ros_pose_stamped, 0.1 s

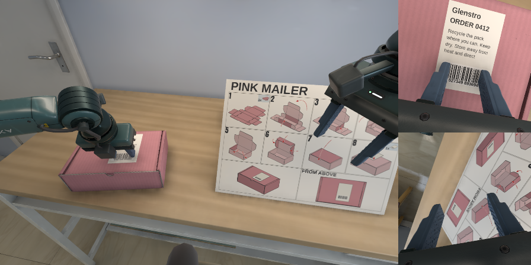R 326 -262 241, 11 0 -99, 90 42 10, 60. L 479 177 90, 38 -1 -93, -1 -100 0, 40. Base. Head -4 40. Camera 114 -6 458, 76 -5 -64, -7 -100 0
right_pose: {position: {x: 0.3262, y: -0.2620, z: 0.2411}, orientation: {x: 0.537, y: 0.842, z: 0.030, w: 0.046}}
right_gripper: {position: 0.0602}
left_pose: {position: {x: 0.4788, y: 0.1774, z: 0.0901}, orientation: {x: 0.981, y: -0.005, z: 0.193, w: 0.003}}
left_gripper: {position: 0.0403}
base: {forward: 0.0000, left: 0.0000, turn_left: 0.000}
head: {pan: -0.071, tilt: 0.699}

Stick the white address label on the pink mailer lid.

right_pose: {position: {x: 0.3264, y: -0.2619, z: 0.2407}, orientation: {x: 0.537, y: 0.842, z: 0.030, w: 0.046}}
left_pose: {position: {x: 0.4784, y: 0.1775, z: 0.0896}, orientation: {x: 0.982, y: -0.004, z: 0.190, w: 0.003}}
base: {forward: 0.0000, left: 0.0001, turn_left: 0.000}
